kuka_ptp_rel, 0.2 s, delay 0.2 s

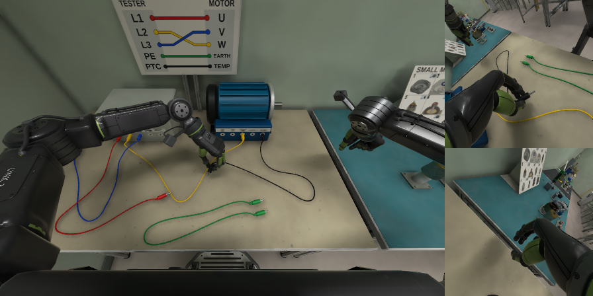R joints 75 72 -80 111 48 -97 111, 455 -439 141, 7 3 -100, 30 -95 0, 21, tips 15 29 124, 24 65 125, 7 65 125, -10 40 66, -22 39 60. L joints 78 32 -90 93 112 -65 -50, 404 37 94, -13 6 -99, 27 96 2, 8, tips 14 -35 124, 23 -58 125, 7 -57 125, -10 -42 56, -22 -41 51. Torso joints 472. Base. Head 0 52. Camera 99 -2 584, 62 0 -79, 0 -100 0

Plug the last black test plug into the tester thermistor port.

R: PTP_REL {A1 0.03, A2 0.02, A3 0.02, A4 -0.02, A5 0.03, A6 -0.01, A7 -0.05}
R: GRIP(21.0)
L: PTP_REL {A1 1.80, A2 4.74, A3 -2.39, A4 4.25, A5 -4.98, A6 6.02, A7 14.17}
L: GRIP(0.0)
